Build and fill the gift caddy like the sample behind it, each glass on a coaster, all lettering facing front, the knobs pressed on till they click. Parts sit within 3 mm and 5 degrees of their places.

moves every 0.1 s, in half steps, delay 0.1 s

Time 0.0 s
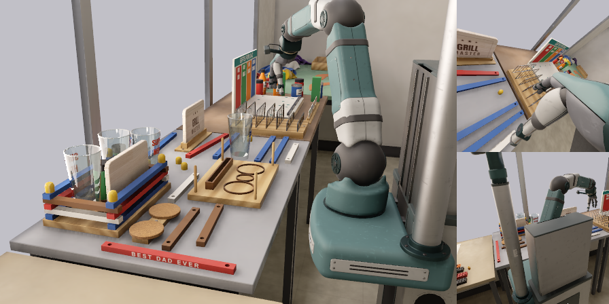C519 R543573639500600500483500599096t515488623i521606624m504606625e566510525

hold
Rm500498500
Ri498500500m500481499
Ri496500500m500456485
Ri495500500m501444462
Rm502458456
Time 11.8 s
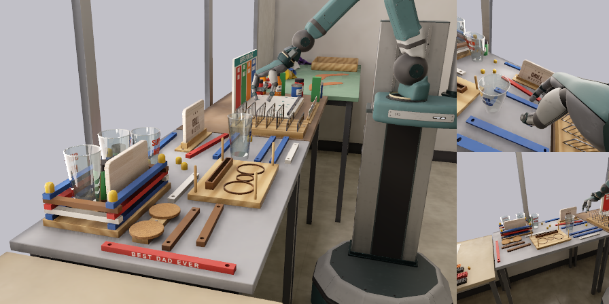C519 R532581641487595470408500539018t515524624i516570625m506544574e634475648

B477500499
B484500500
B490500499
hold
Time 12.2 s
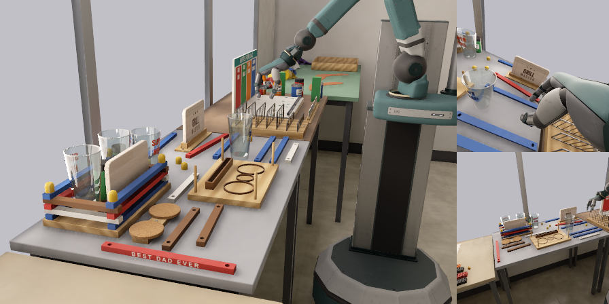C519 R534581648487595470408500539018t515524624i516570625m506544574e636475656

hold
hold
hold
hold
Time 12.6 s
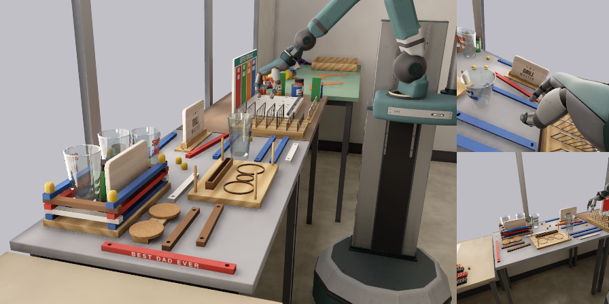C519 R534581648487595470408500539018t515524624i516570625m506544574e636475656

hold
hold
R500528488500498500500
R501560474500494500500
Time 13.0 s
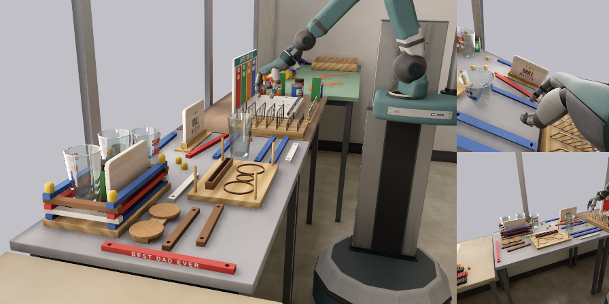C519 R534585647487595470408500538018t515524624i516570625m506544574e635476656

R499584462500492500500
R501596456500490500500
R504600454500490500500
R503596457500490500500
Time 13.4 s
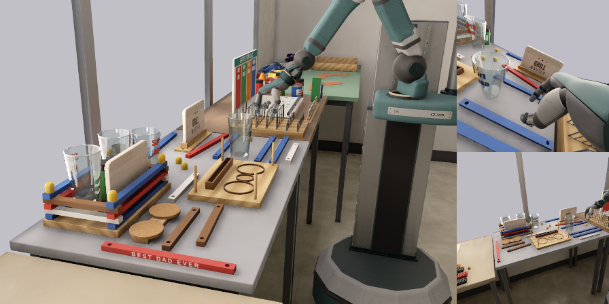C519 R534603639490595470405500533018t515524624i516570625m506544574e620483653

R504584466500492500500
R502564478
R503534489
R503510496
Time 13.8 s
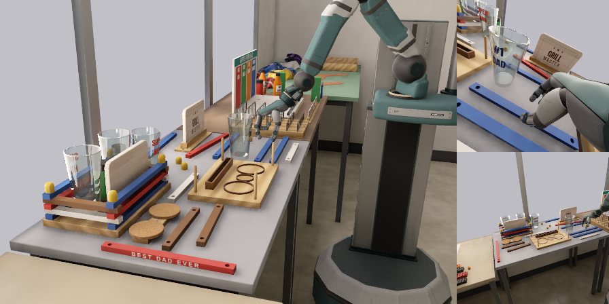C519 R535617634491595469404500529018t515524624i516570625m506544574e610490650

R502502499500500500500
R500500500
R500502500
R500518500
R500534500
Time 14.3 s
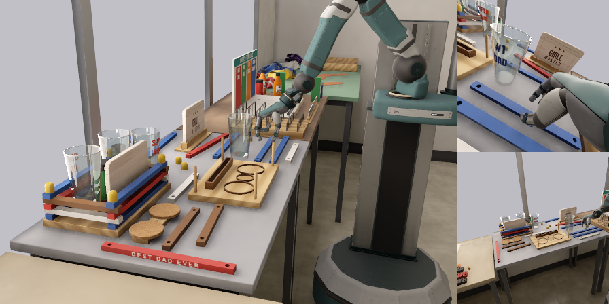C519 R535619634491595469404500529018t515524624i516570625m506544574e608492650

R498536501501498502500
R500530500t500505500i500496500
R500518500500500500500
R498508501i500496500
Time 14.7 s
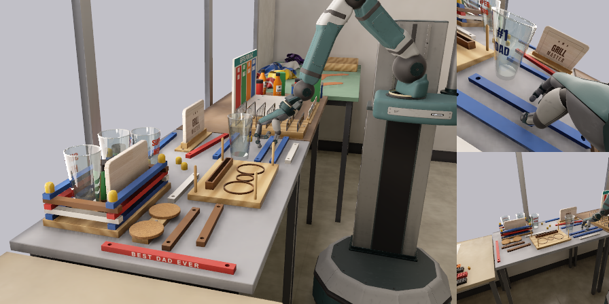C519 R535625634491595469404500528014t515527624i516567625m506544574e604496649

Rt500504500i500496500
Ri500496500
Ri500496500
Rt500501500i500499500
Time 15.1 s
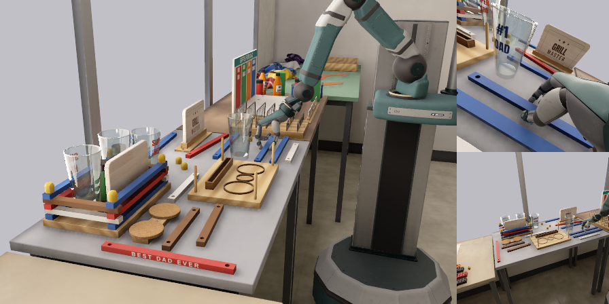C519 R535625634491595469404500528010t516528624i516563625m506544574e604496649

Rt500506498i501494498m500500499
Rt500512497i501489497m500500497
R500498500t501515496i502487496
R500472500t500514496m500500497
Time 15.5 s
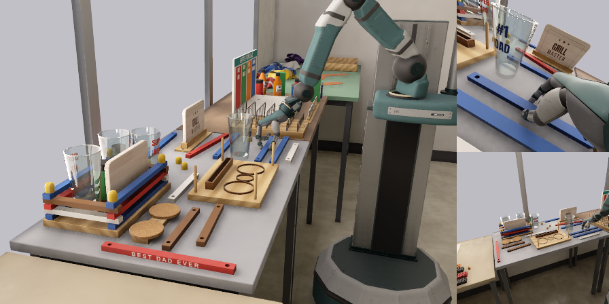C519 R535624634491595469404500528006t516531624i516561625m506544572e604496649

R500442500t500511497i501490496m500500497
R501420502t500506499i500494498m500500497
R501412502t500505499i500495499m500500497
R500408500m500500497
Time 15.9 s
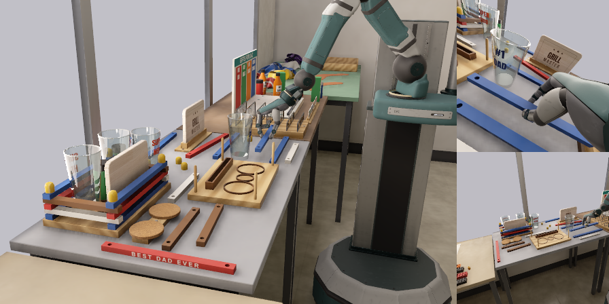C519 R535607634490595469404500528007t515530624i515561625m506544568e615486650

R499404498m500500497
R487402498t501507499i501493498m500500497
R472404495t501507498m500500497
R446422494t501509498i501491497
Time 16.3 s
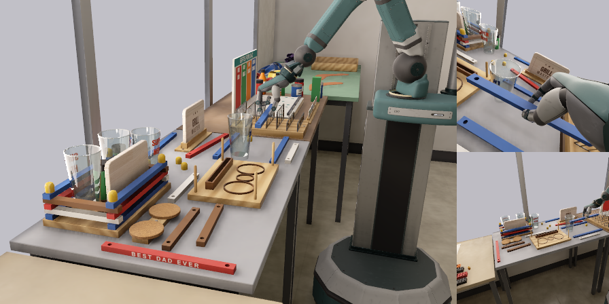C519 R532588634490595469404500528007t515531624i515561625m507544565e629479652

R424444492m500501498
R425472494t501510497i501490497
R440490495498502501500
R469498497t501507498i501494498
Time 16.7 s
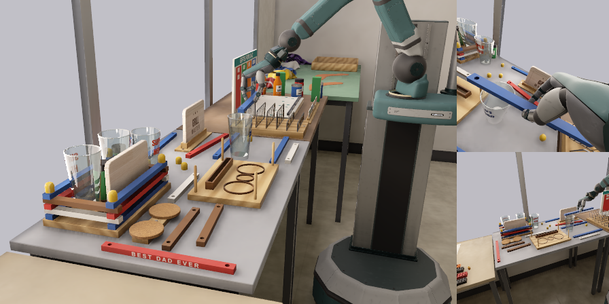C519 R516581632491595469404500529007t515531624i515561625m507545563e623482651

R490500499t501504499i501496499m500500501
Rm500499502
Rt501505499i501495499m500499503
Ri500494498
